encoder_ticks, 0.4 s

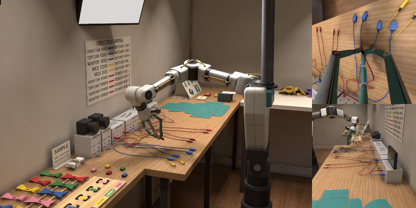R joints 104 18 -110 90 108 -105 12, 540 -139 89, -28 -43 -86, 47 72 -51, 7, tips 0 -17 201, 6 2 199, -6 1 199. Torso joints 342. Base. Camera -146 1704 717, 35 -91 -22, -93 -36 0
3237,2256,799,3077,3273,857,2183,7,0,-17,201,6,2,199,-6,1,199,342,0,0,2048

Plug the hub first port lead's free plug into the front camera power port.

3245,2123,764,3107,3023,907,1752,0,0,-10,199,2,-4,196,-3,-2,197,339,0,0,2048
